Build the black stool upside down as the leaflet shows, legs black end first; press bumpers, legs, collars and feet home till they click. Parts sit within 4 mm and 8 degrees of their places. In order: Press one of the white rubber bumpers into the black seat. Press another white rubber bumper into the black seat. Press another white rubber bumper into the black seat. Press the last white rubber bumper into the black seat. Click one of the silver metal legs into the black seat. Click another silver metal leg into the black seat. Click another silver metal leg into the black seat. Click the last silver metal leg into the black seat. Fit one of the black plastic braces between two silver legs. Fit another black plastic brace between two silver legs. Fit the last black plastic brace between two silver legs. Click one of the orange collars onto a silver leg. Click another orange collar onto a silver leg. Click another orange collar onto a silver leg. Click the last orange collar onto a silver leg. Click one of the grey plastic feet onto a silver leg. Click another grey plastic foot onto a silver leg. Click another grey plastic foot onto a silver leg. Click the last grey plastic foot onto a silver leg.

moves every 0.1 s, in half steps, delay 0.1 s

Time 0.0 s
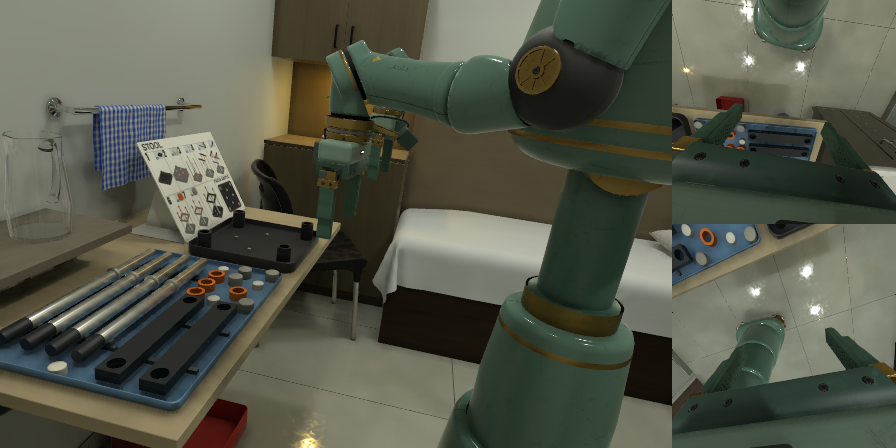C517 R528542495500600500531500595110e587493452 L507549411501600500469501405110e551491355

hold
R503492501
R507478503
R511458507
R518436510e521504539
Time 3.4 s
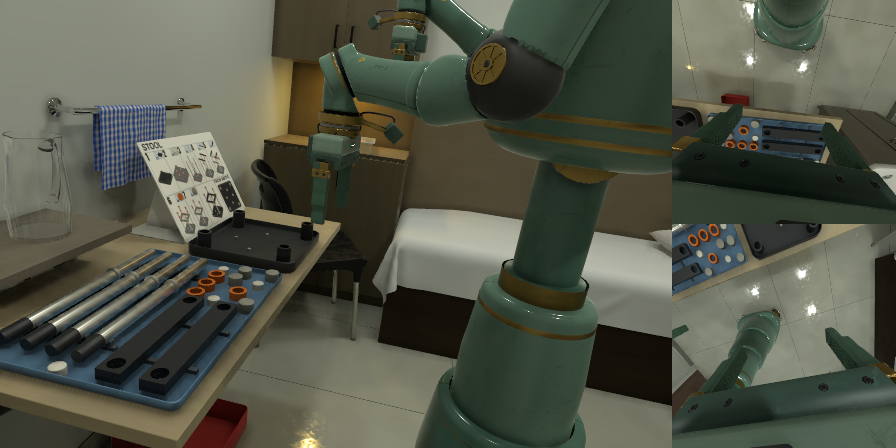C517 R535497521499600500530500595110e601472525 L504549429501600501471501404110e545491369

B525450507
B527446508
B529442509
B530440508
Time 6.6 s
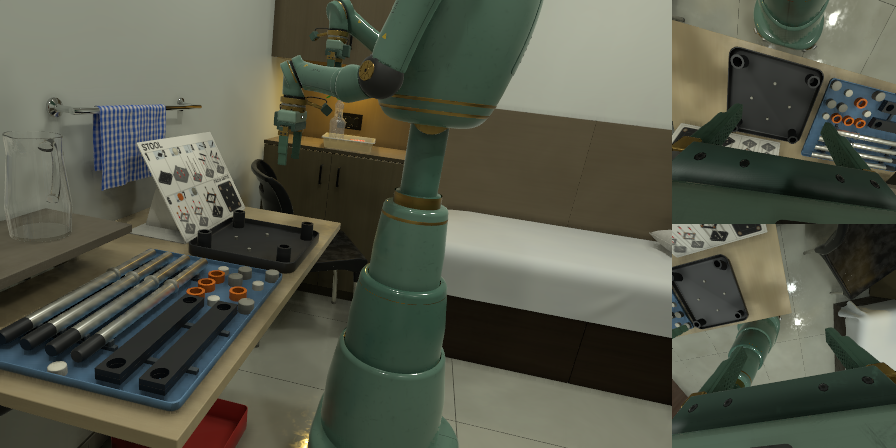C517 R495497637499600500519500598110e560472651 L474550543500600501482501402110e522491489

L467494499502500515500
L458492500503500521500
L446488499506502526500
L436482501508504533500
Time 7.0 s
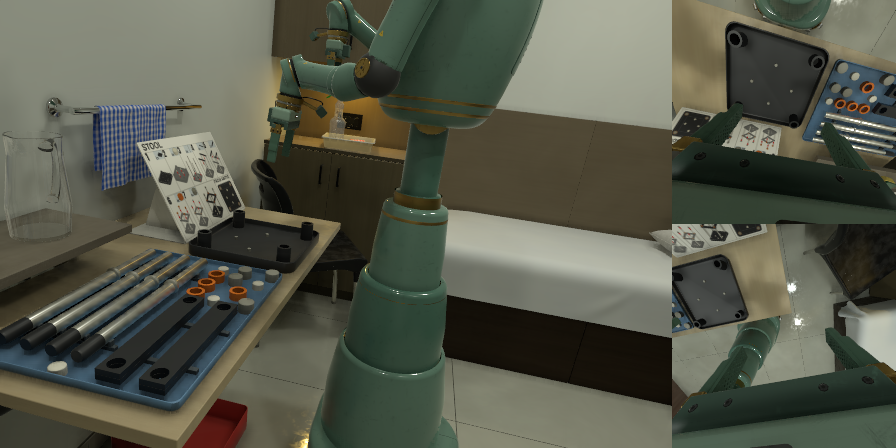C517 R495497637499600500519500598110e560472651 L466548543486599503482500402110e520490487

L429476503509506539500
L424468506511510542500
L420456510513514546500
L420448515514520550500e469486456
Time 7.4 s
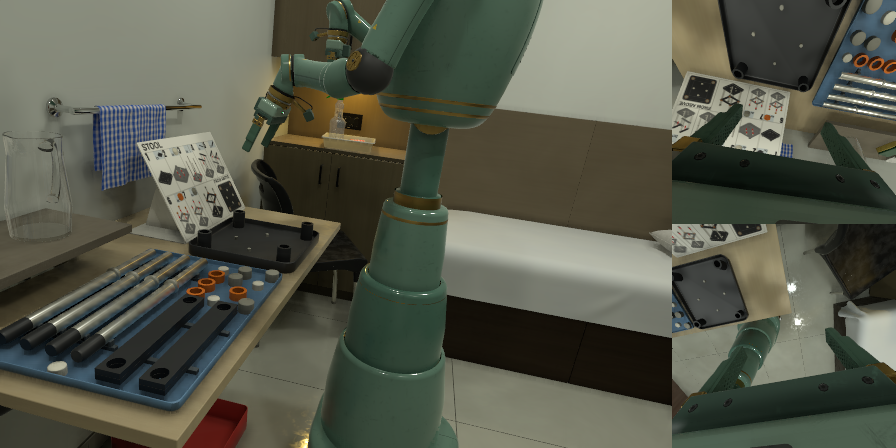C517 R495497637499600500519500598110e560472651 L450542544459590511476501403110e515489481

L425438519516526554500e466484450
L434428526514534555500e468482449
L449420532512540556500e470478450
L467412538511548558500e469474448
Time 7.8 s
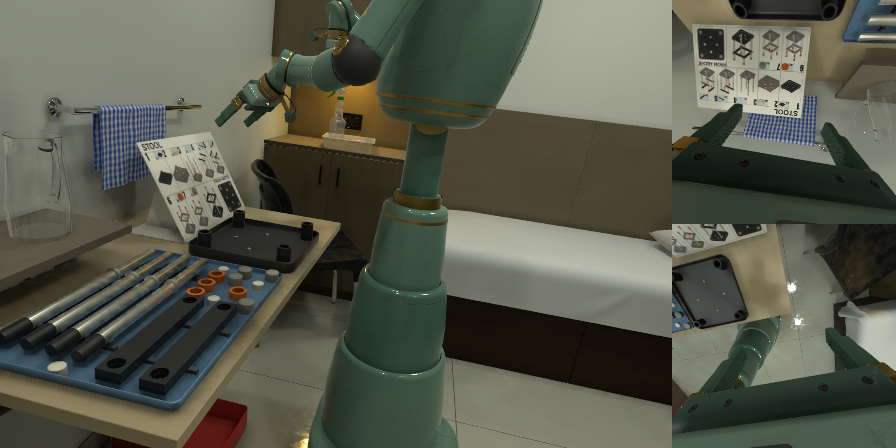C517 R495497637499600500519500598110e560472651 L434528549432566532455496411110e508486471

L490408546509556558500e469472448
L514408550505564560500e469468448
L539414549499572561500
L565428543494576560500
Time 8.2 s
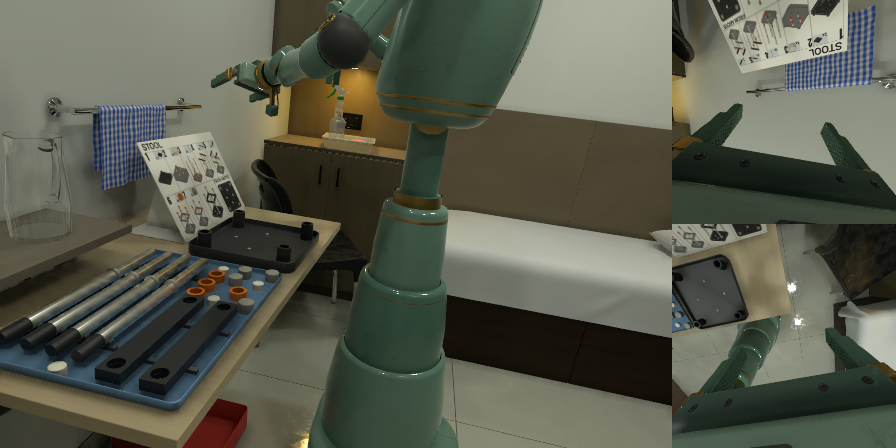C517 R495497637499600500519500598110e560472651 L434509559432532566427474437110e501479460

L589448533487580557500
L608466517481584558500
L617480498476588561500e471448455
L618492476469590570500e468442458
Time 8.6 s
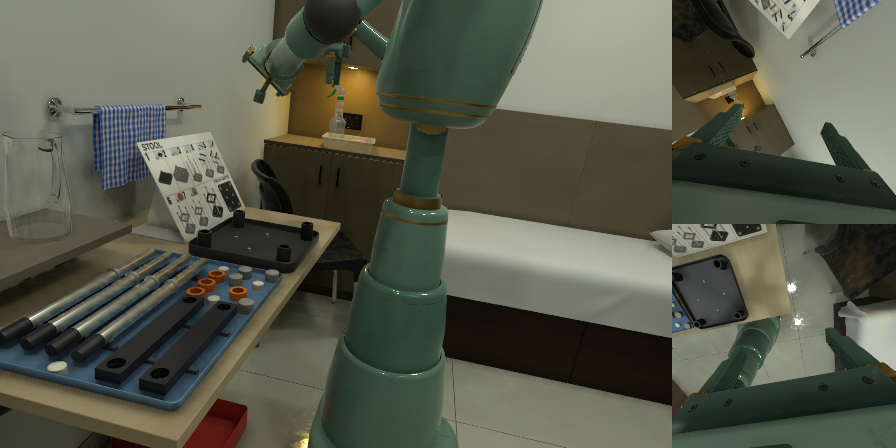C517 R495497637499600500519500598110e560472651 L454498564472520594425435491110e495470450

L605506454464590577500e470440462
L588516433462588581500e472436465
L566528416460582577500e476436468
L545534399459578571500e480436470
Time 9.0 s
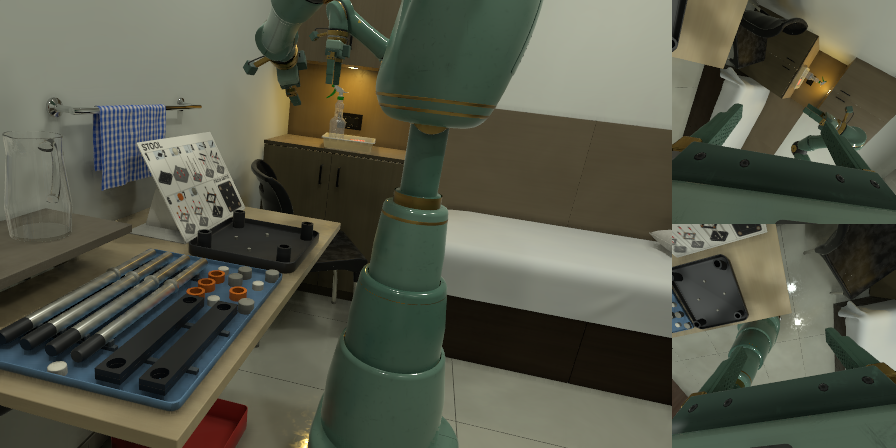C517 R495497637499600500519500598110e560472651 L476500553517543588485412546110e489457441

L521536387456572563500e484438473
L502532382456564559500e491444473
L487526380456558552500e495446473
L475518384457550544500e497450479
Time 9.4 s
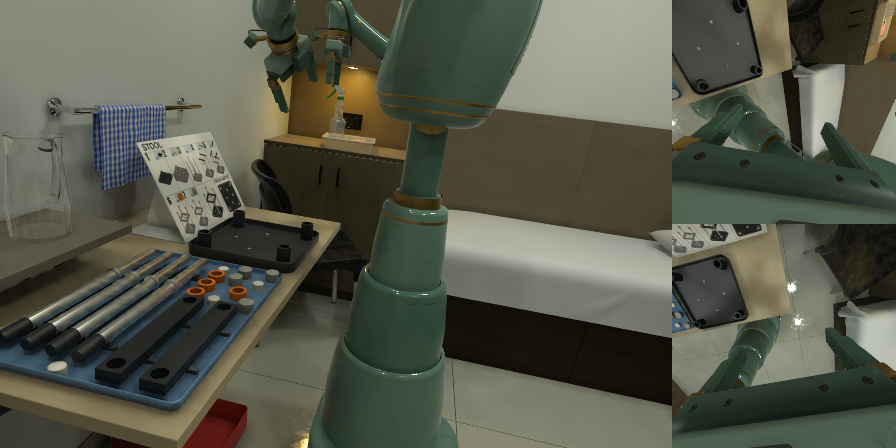C517 R495497637499600500519500598110e560472651 L480508528527578556551439560110e486443433

L468508388456542540500e499454479
L466500399459534533500e501462483
L467494410464530529500e504468484
L469488421468524524500e505472485
